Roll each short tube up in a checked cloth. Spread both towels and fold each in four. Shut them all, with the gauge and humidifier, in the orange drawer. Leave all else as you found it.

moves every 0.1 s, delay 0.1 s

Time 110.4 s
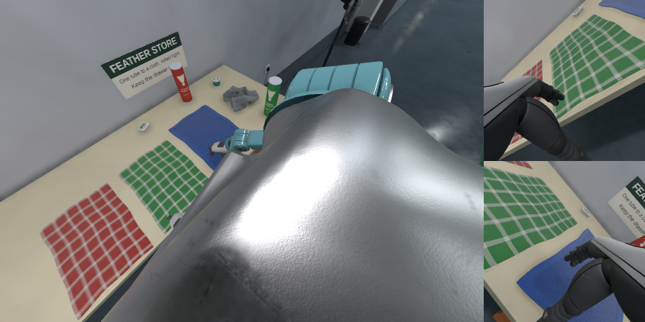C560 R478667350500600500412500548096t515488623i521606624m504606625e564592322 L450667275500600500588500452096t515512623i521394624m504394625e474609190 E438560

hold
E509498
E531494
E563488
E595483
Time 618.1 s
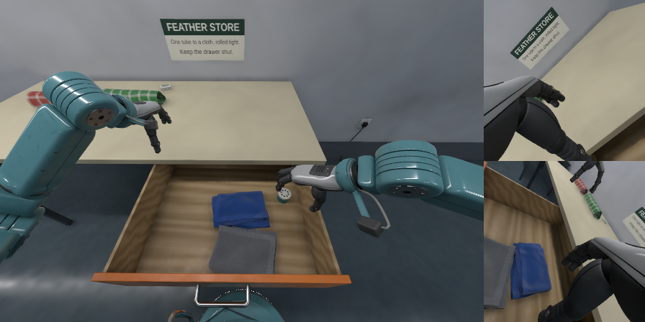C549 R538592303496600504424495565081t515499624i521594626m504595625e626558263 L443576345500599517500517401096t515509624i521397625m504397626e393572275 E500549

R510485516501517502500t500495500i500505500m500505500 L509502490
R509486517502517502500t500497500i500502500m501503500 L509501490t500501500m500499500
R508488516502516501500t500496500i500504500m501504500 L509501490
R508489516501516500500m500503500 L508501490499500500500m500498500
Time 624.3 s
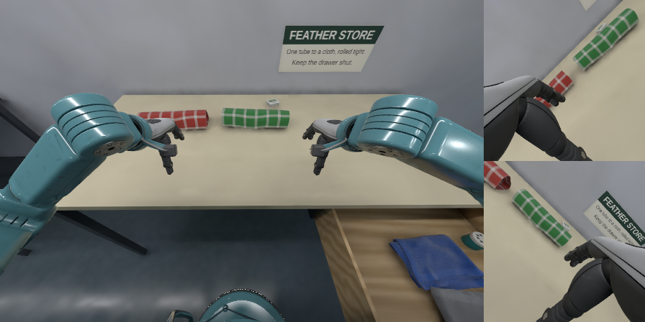C549 R550578328500599514501486599096t515488623i522606624m504606625e617557277 L456578329500599514499514401096t515512623i521399626m504394626e396572278 E500549

B554534499
B551532499
B548529499
B544526499
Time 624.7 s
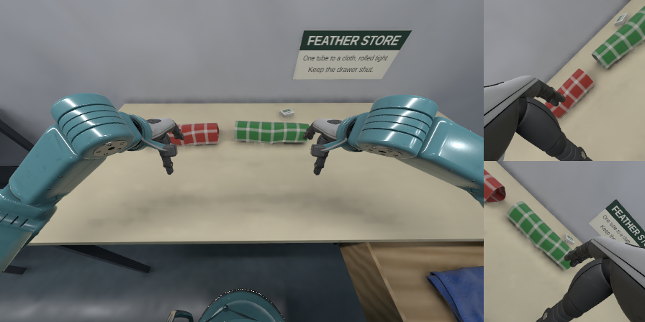C549 R550578328500599513501487599096t515488623i522606624m504606625e617557277 L456578329500599514499514401096t515512623i521399626m504394626e397572278 E500549

B538523500
B532520500
B526516500
B519511499
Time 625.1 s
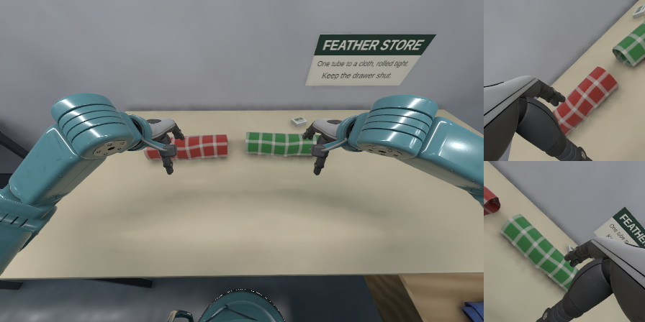C549 R550578328500599513501487599096t515488623i522606624m504606625e617557277 L456578329500599514499514401096t515512623i521399626m504394626e397572278 E500549

B511507499
hold
hold
hold
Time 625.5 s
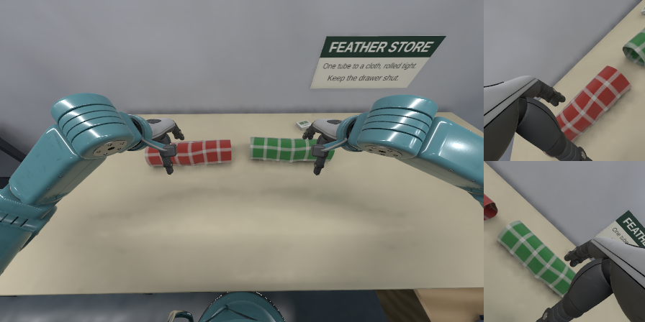C549 R550578328500599513501487599096t515488623i522606624m504606625e617557277 L456578329500599514499514401096t515512623i521399626m504394626e396572278 E500549

hold
hold
hold
hold
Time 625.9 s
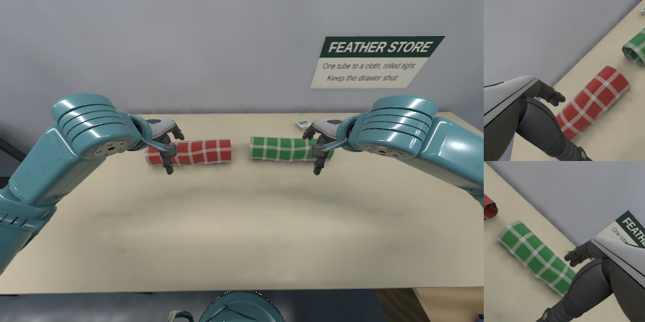C549 R550578328500599514501486599096t515488623i522606624m504606625e617557277 L456578329500599514499514401096t515512623i521399626m504394626e396572278 E500549

R499500510 L499500508500499500500
R498501521500501500500 L498501516500498500500
R496502530 L498502524500497500500
R496503535500501500500 L498504529500497500500
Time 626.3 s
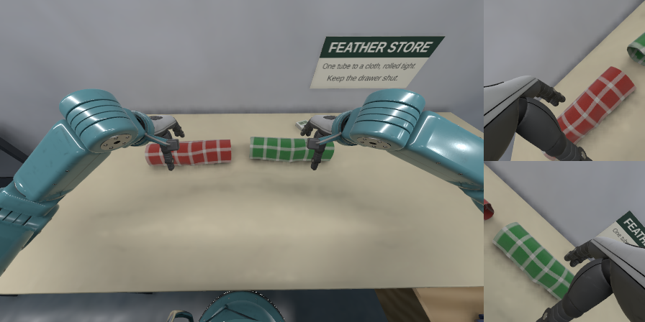C549 R549578334500599513502487599096t515488623i522606624m504606625e615557278 L455578333500599514501514401096t515512623i521399626m504394626e397572279 E500549

R496505536501502500500 L497506529500496500500
R496507534 L497507528500496500500
R496510530 L498509526501497500500
R497513527500501500500 L498512524501497500500
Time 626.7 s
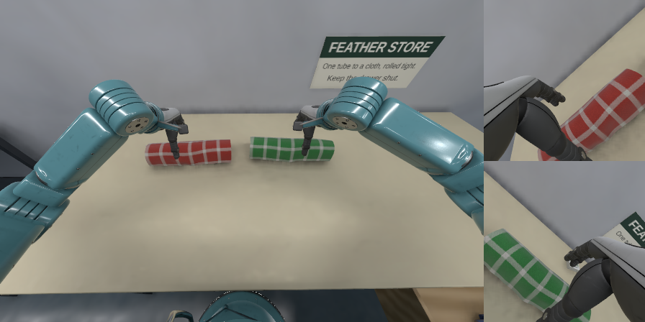C549 R548581349500599513504487599096t515488623i522606624m504606625e609559284 L454581346499599513506513401096t515512623i521399626m504394626e401572282 E500549

R498518522 L498518520
R498521517e494505502 L498521516
R498519511501500500500 L499519511
R499513507 L500515507
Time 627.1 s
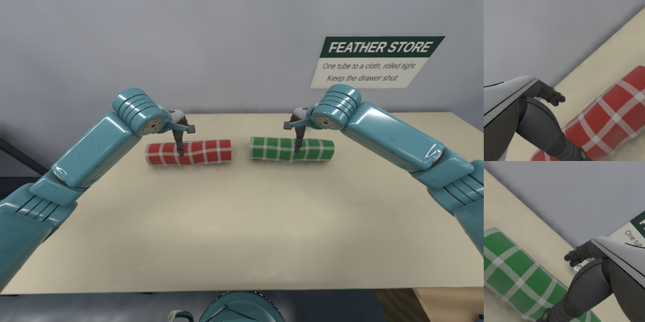C549 R547589358500599513504487599096t515488623i522606624m504606625e605561286 L453588354499599513508513401096t515512623i521399626m504394626e403574282 E500549

R500508504 L500509504
hold
hold
hold
hold
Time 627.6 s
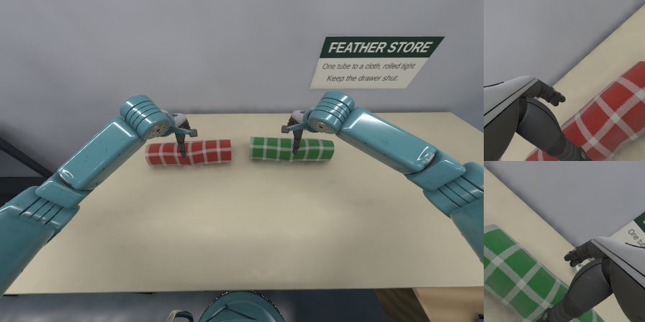C549 R546591359500599514504486599096t515488623i522606624m504606625e604563286 L454591355499599514508514401096t515512623i521399626m504394626e403575282 E500549

R500505500 L500504500
R500510501 L500510501
R500515502 L499515502
R500517502 L499517503
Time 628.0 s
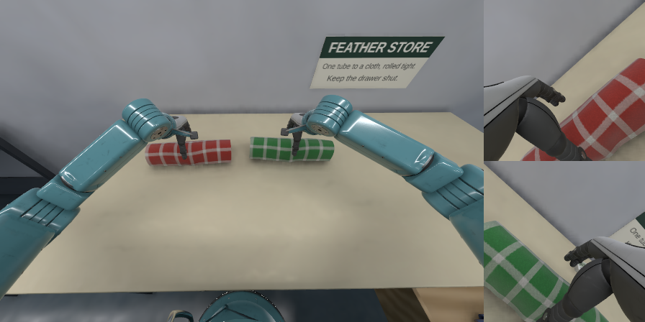C549 R547594360500599514505486599096t515488623i522606624m504606625e604563286 L454594355499599514508514401096t515512623i521399626m504394626e403576281 E500549

R500518502 L500517503
R500517502 L501517502
R499516501 L500516501
R499514501 L500515501
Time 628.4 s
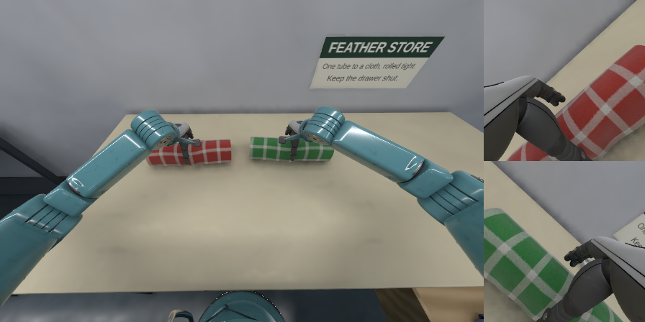C549 R547602360500599514505486599096t515488623i522606624m504606625e603567285 L453601357499599514508514401096t515512623i521399626m504394626e404579279 E500549

R500512501 L500512501e498502498
R501510501 L500509501
R500507501 L499506500
R500504500 L499505500
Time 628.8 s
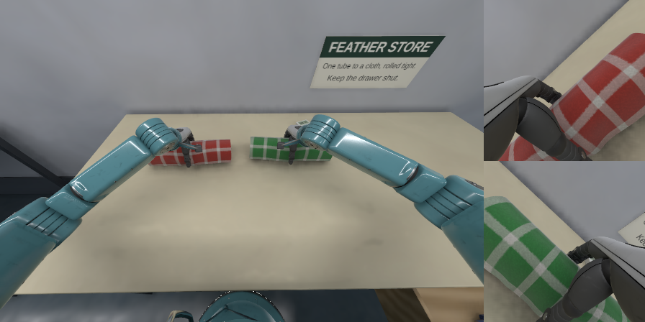C549 R546606361500599514505486599096t515488623i522606624m504606625e603569284 L453606357499599514508514401096t515512623i521399626m504394626e403580278 E500549

R500502500 L500503500
R500501500 Li501495498
Li501494498
Li501494498
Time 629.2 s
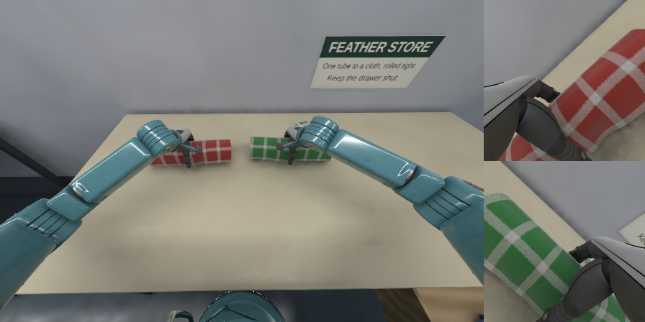C549 R546607361500599514505486599096t515488623i522606624m504606625e602570284 L453607357499599514508514401096t515512623i521398625m504394626e403580277 E500549

Rt500502501i500499500 Lt500497501i500498499
Rt500510501i500494501m500494500 Lt500489502i500506501m500506500
Rt500516501i500489501m500489500 Lt500484502i500512501m500511500
Rt500513501i500486501m500488500 Lt500487500m500511499
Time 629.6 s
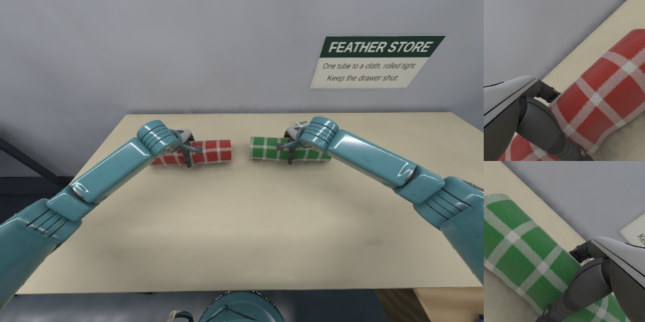C549 R546607361500599514504486599094t515493624i521601625m504602625e602570284 L453607357499599514508514401090t515505625i521402626m504398626e403580277 E500549

Ri500488500m500488500 Lt500491499i500505498m500511499
Ri500488500m500488500 Lt500492499i500507499m500512500
Rt500502498i500488500m500488500 Lt500488500i500510500m500512501
Rt500508499i500488500m500488500 Lt499498500i500512500m500512500
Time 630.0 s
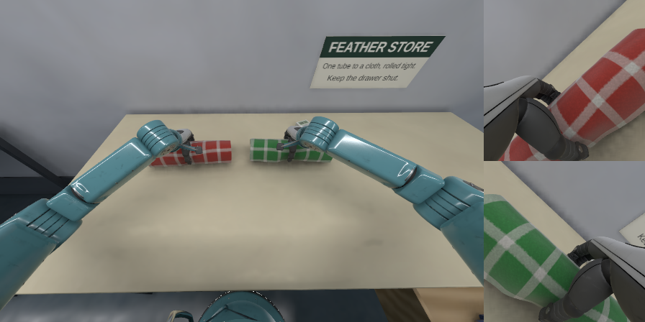C549 R546607361500599514504486599071t515501625i522587625m504588626e602570284 L453607357499599514508514401070t516495624i521410625m504410625e403580277 E500549

Rt500501500i500499500m500499500 Li500501500m501500500
Rt500509501i499496500m500498499 Lt500490500i500502500m500500499
Rt500515501i499492500m500496499 Lt500483500i500505500m500501499
Rt500517500i499490499m500494499 Lt501482500i500508500m500505499
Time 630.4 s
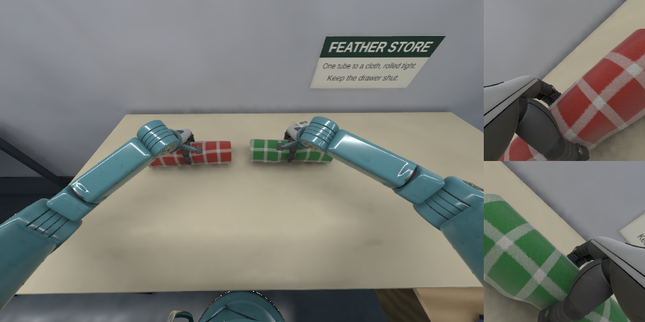C549 R546607361500599514504486599070t515500624i521585626m504585626e602570284 L453607357499599514508514401070t515496624i521411625m504411625e403580277 E500549

hold
hold
Lm500505500
Rt500517501
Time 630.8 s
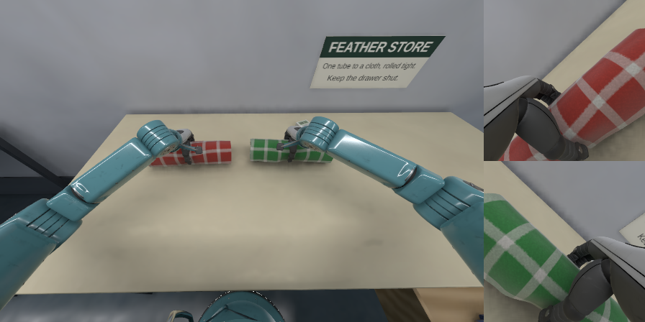C549 R546607361500599514505486599070t515500624i521585625m504585625e602570284 L453607357499599514508514401069t515495624i521411625m504411625e403580277 E500549

hold
hold
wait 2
R500495500 L500495500
R500491500 L500490500
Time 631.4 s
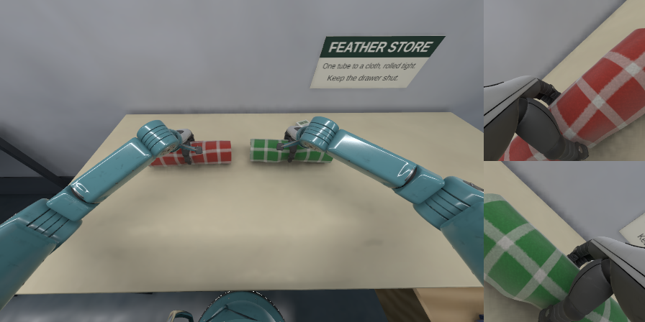C549 R546607361500599514505486599070t515500624i521585625m504585625e602570284 L453607357499599514508514401069t515495624i521411625m504411625e403580277 E500549

R500486499 L500486499
R500483498e503490503 L500484498500501500500
R501483498500500499500 L500483498
R501486498500499499500 L500485498
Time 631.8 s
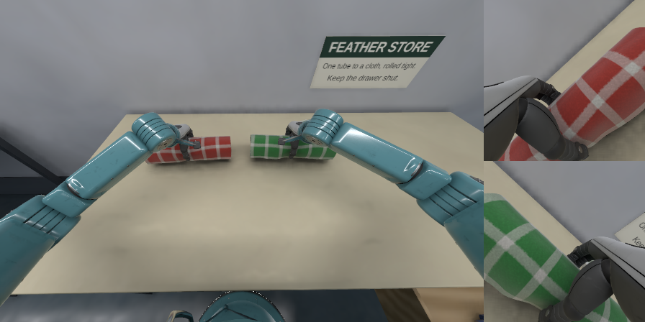C549 R546601360501599514505486599070t515500624i521585625m504585625e603567284 L453601356499599514508514401069t515495624i521411625m504410625e403579279 E500549

R500488497500496500500 L500488497500504500500
R501490496500492500500 L500490496500508500500
R502491494500489500500 L500491495500512500500
R502491493500487500500 L501491493500514500500
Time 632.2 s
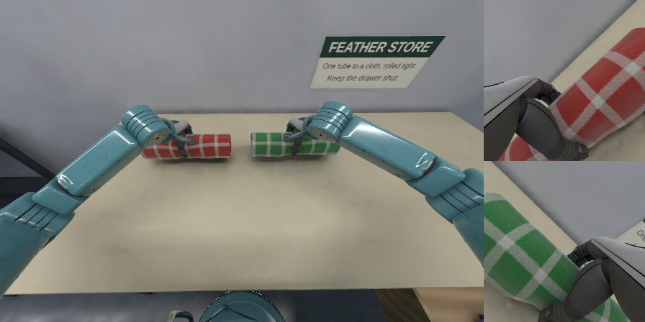C549 R547596359500599514496486599070t515500624i521585625m504585625e605564284 L454596355500599514500514401069t515495624i521411625m504410625e401577279 E500549

R503492491500486500500 L501492491500514500500
R503492489500486500500 L502493490500514500500
R503493488500486501500 L503493489500514500500
R504493487500486501500 L503493488500514500500
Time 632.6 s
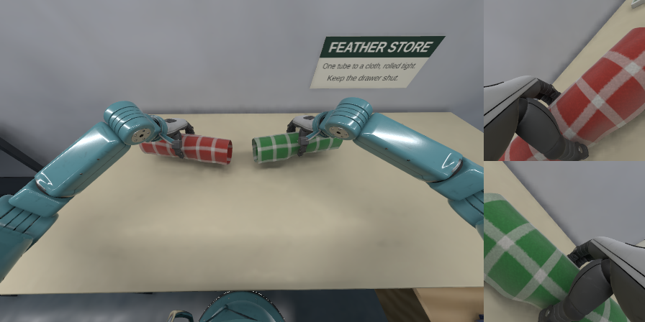C549 R548593355497599514477486596070t515500624i521585625m504585625e611562280 L454593351503599514479514403069t515495624i521411625m504410625e396574276 E500549

R505495486500486500500 L503495487500514500500
R505495485500486500500 L503495487500514500500
R505496485500486500500 L503496487499514499500
R505496485500486500500 L504496487499514499500
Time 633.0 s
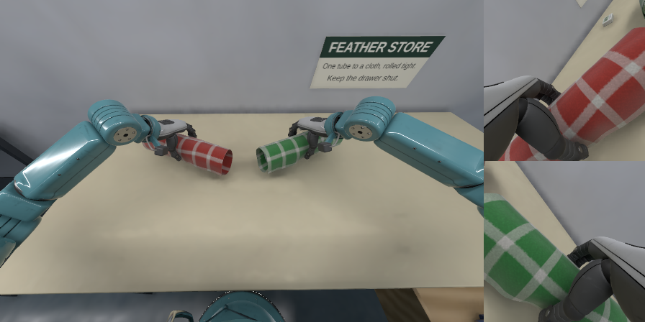C549 R550591349494599513457485589070t515500624i521585625m504585626e617559275 L456591346505599513459514410069t515495624i521411625m504410625e392572273 E500549

R504498486499487500500 L504498487500514500500
R504499486499487500500 L505499487500514500500
R504500486500486500500 L505499487500514500500
R505499486500486500500 L507499487500514500500e494494497
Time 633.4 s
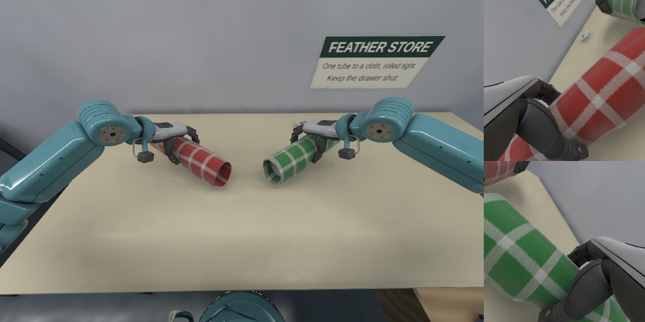C549 R552590342492599512440486579070t515500624i521585625m504585626e622557270 L458590340508599511442514420069t515495624i521411625m504410625e389570271 E500549

R505499486500486500500 L509500487500514500500
R505500486500487500500 L511500487500514500500
R505500485499487500500e507493491 L514499487500514500500
R505499485499486500500 L516499486500514500500
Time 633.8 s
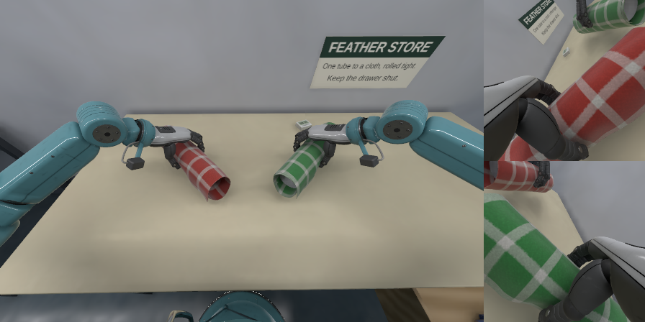C549 R553590336490599510426486565070t515500624i521585625m504585626e626555265 L462590334510599510426514434069t515495624i521411625m504410625e387569270 E500549

R505499485500486500500 L517500486499514500500
R505501484500486500500 L518500486499514500500
R505500484500486500500 L520500486500514500500
R506499484500487500500 L522500485500514500500
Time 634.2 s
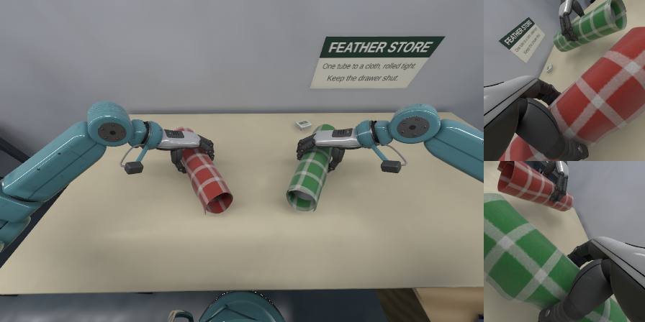C549 R555590330488599508414486548070t515500624i521585625m504585626e628553262 L470590328512599507414514451069t515495624i521411625m504410625e389570272 E500549

R506500483499487500500 L524499484500514500500
R505500483499486500500 L525499484500514500500
R506500483500486500500 L526500485500514500500
R506500483500486500500 L526500484499514500500
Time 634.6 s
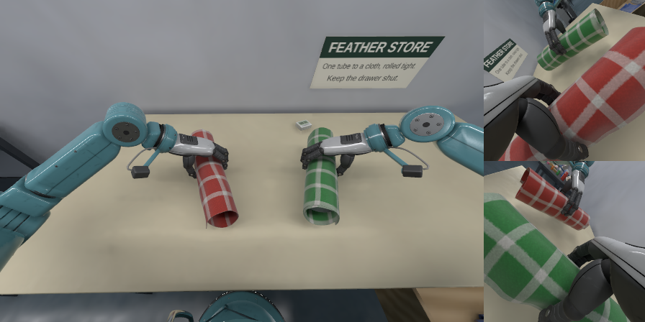C549 R558590322486599505406486530070t515500624i521585625m504585626e630553259 L480590322513599505406514470069t515495624i521411625m504410625e394571277 E500549

R506500482499486500500 L528499484500514499500
R506499483500487500500 L528499484500514499500
R506499484500488500500 L526500485500513500500
R505500486500490500500 L523499487500511500500
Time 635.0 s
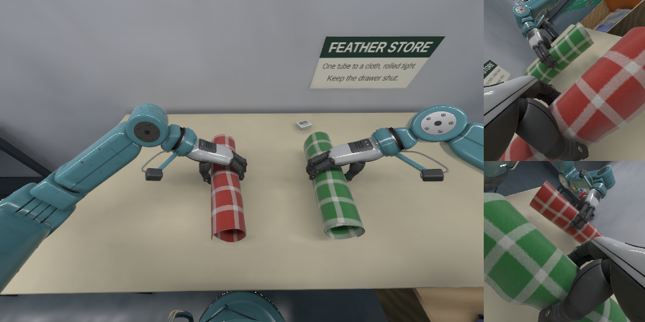C549 R560590315486599503402485511070t515500624i521585625m504585626e631552256 L492590315514599501402514490069t515495624i521411625m504410625e402573282 E500549

R503500489499492500500 L518500490500508500500
R502500492499494500500 L513500493500505500500
L507500496500503500500
hold
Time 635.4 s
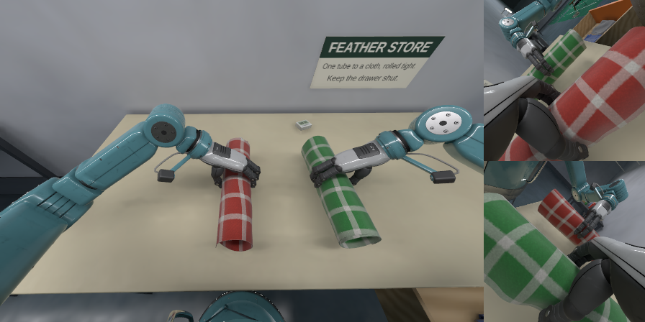C549 R562590311485599500401485500070t515500624i521585625m504585626e631552255 L499590311514599500401514500069t515495624i521411625m504410625e409574286 E500549

R500499500
hold
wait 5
B499499500
B498499500
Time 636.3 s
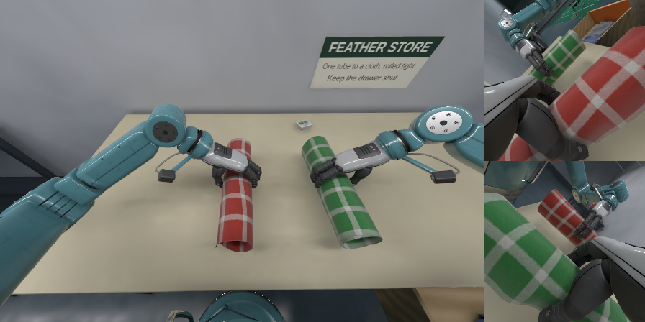C549 R562590311485599500401485500070t515500624i521585625m504585626e631552255 L499590311514599500401514501069t515495624i521411625m504410625e409574286 E500549

B497498500
B496497500
L500499500 B495497500
B494496500
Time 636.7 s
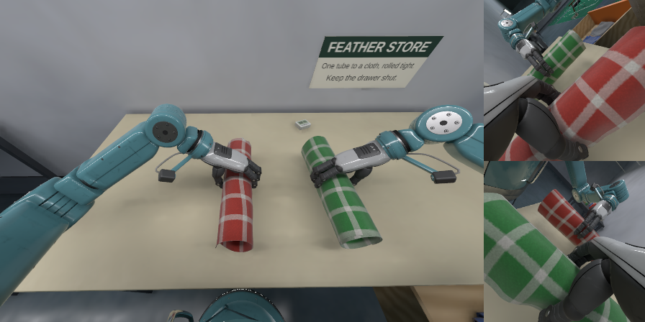C549 R562590311485599500401485500070t515500624i521585625m504585626e632552255 L499590311514599500401514501069t515495624i521411625m504410625e409574286 E500549

B493495501
B493495501
B492495500
R500500500 B492495500
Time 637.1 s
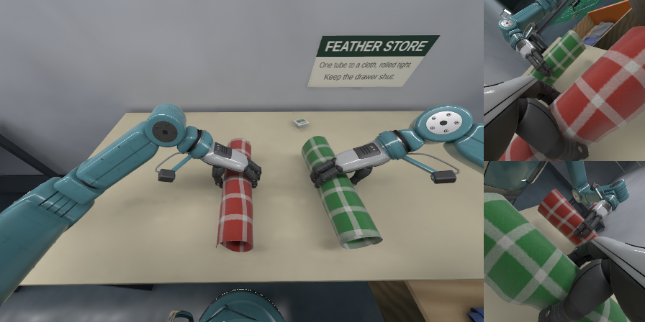C549 R562590311485599500401485500070t515500624i521585625m504585626e631552255 L499590311514599500401514501069t515495624i521411625m504410625e409574286 E500549

B492495500
B492495501
B492494501
B492494500
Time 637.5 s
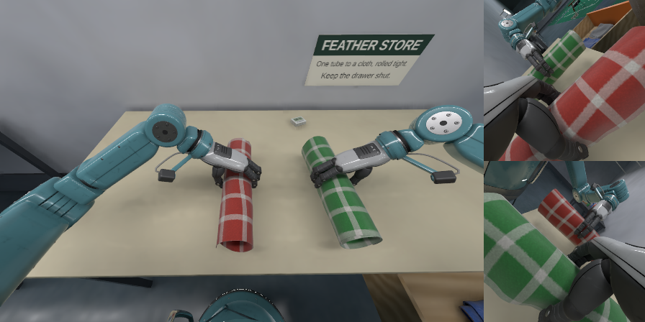C549 R562590311485599500401485500070t515500624i521585625m504585626e631552255 L499590311514599500401514501069t515495624i521411625m504410625e409574286 E500549

B492495500
B493496500
B494496500
B495497500
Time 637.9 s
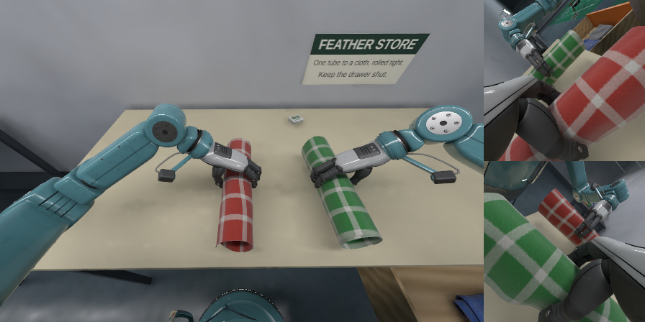C549 R562590311485599500401485500070t515500624i521585625m504585626e631552255 L499590311514599500401514501069t515495624i521411625m504410625e409574286 E500549

B496498501
B497498500
hold
hold
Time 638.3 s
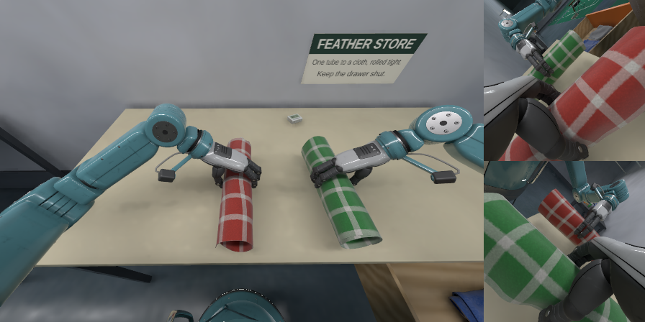C549 R562590311485599500401485500070t515500624i521585625m504585626e632552255 L499590311514599500401514501069t515495624i521411625m504410625e409574286 E500549

B499499501
B498499501
B497498500
B496497500
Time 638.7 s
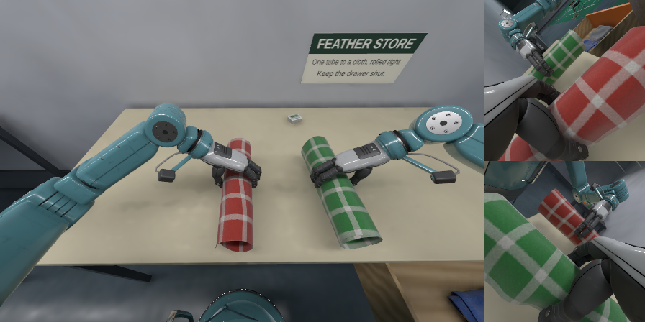C549 R562590311485599500401485500070t515500624i521585625m504585626e632552255 L499590311514599500401514501069t515495624i521411625m504410625e409574286 E500549

B495496500
B494496500
B493496500
B492495500
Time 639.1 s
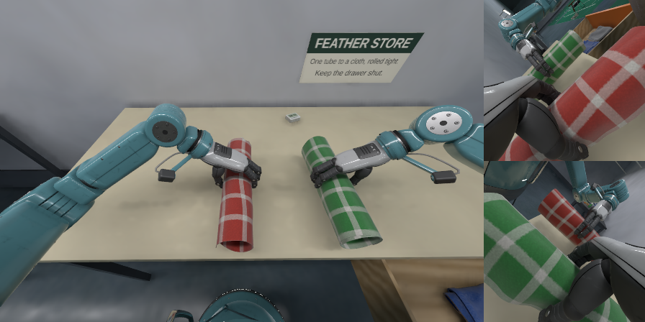C549 R562590311485599500401485500070t515500624i521585625m504585626e631552255 L499590311514599500401514501069t515495624i521411625m504410625e409574286 E500549

B492495501
B492494501
B492494500
B492495500
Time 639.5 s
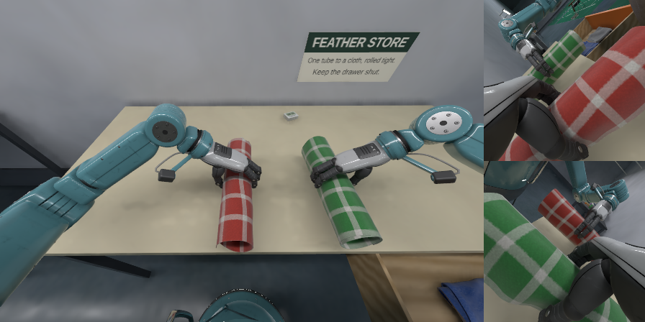C549 R562590311485599500401485500070t515500624i521585625m504585626e632552255 L499590311514599500401514501069t515495624i521411625m504410625e409574286 E500549

B492495500
B492495501
B493495501
B494496500
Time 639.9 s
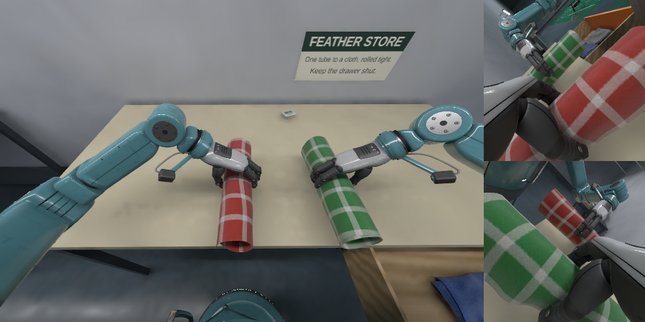C549 R562590311485599500401485500070t515500624i521585625m504585626e632552255 L499590311514599500401514501069t515495624i521411625m504410625e409574286 E500549

B495497500
B495497500
hold
B498499500
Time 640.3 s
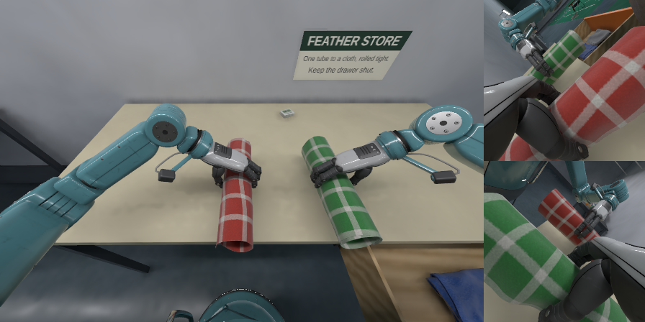C549 R562590311485599500401485500070t515500624i521585625m504585626e632552255 L499590311514599500401514501069t515495624i521411625m504410625e409574286 E500549

hold
hold
B499499500
B497498500
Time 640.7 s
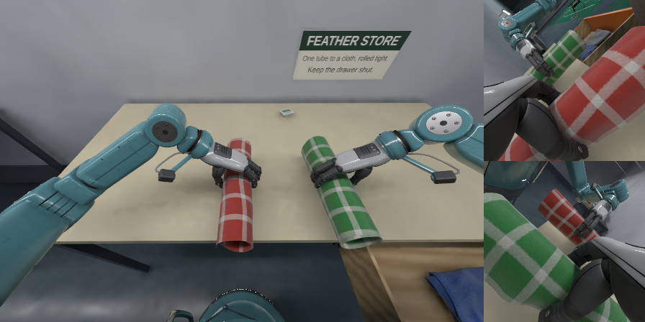C549 R562590311485599500401485500070t515500624i521585625m504585626e631552255 L499590311514599500401514501069t515495624i521411625m504410625e409574286 E500549

B496497500
B495496500
B494496500
B493496501
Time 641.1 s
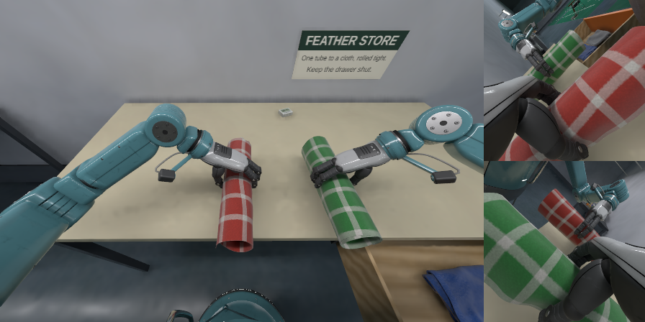C549 R562590311485599500401485500070t515500624i521585625m504585626e632552255 L499590311514599500401514501069t515495624i521411625m504410625e409574286 E500549

B492495501
B492495500
B492495500
B492494500
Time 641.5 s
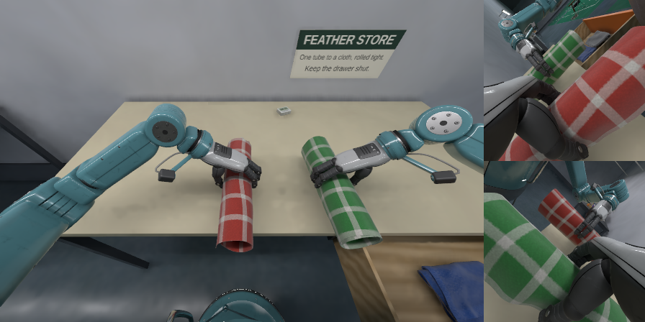C549 R562590311485599500401485500070t515500624i521585625m504585626e631552255 L499590311514599500401514501069t515495624i521411625m504410625e409574286 E500549

B492494501
B492495501
B492495500
B492495500
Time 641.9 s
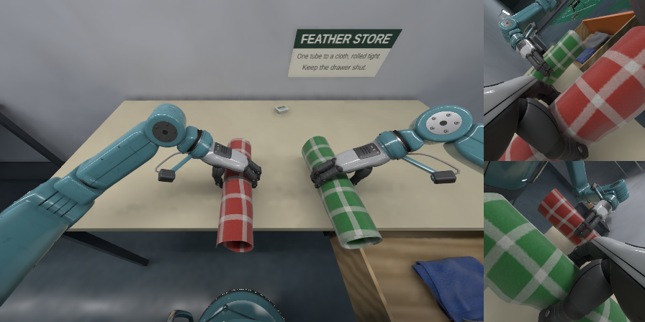C549 R562590311485599500401485500070t515500624i521585625m504585626e631552255 L499590311514599500401514501069t515495624i521411625m504410625e409574286 E500549

B493495500
B494496500
B495497500
B496498500
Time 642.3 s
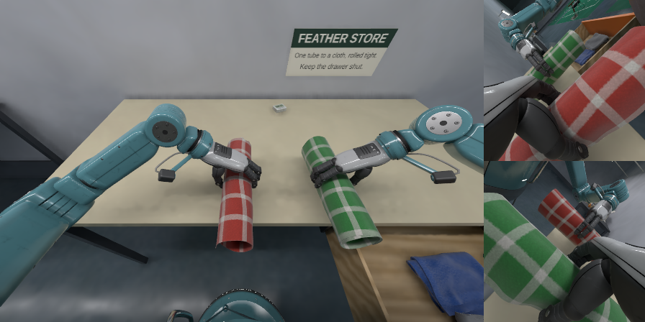C549 R562590311485599500401485500070t515500624i521585625m504585626e631552255 L499590311514599500401514501069t515495624i521411625m504410625e409574286 E500549

B497498500
hold
hold
B499499501
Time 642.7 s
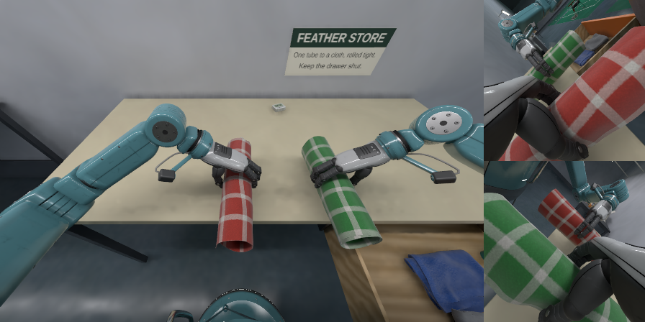C549 R562590311485599500401485500070t515500624i521585625m504585626e631552255 L499590311514599500401514501069t515495624i521411625m504410625e409574286 E500549

B498499501
B497498500
B496497500
B495496500
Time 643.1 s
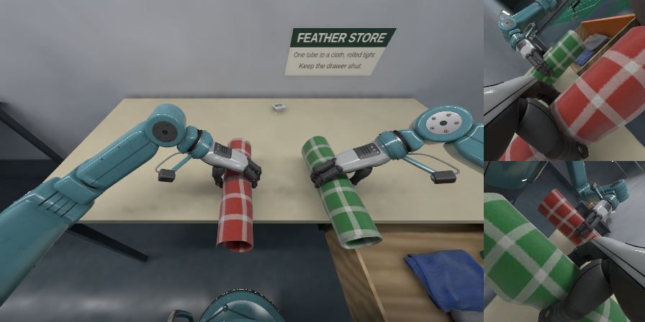C549 R562590311485599500401485500070t515500624i521585625m504585626e632552255 L499590311514599500401514501069t515495624i521411625m504410625e409574286 E500549

B494496500
B493496500
B493495500
B492495501
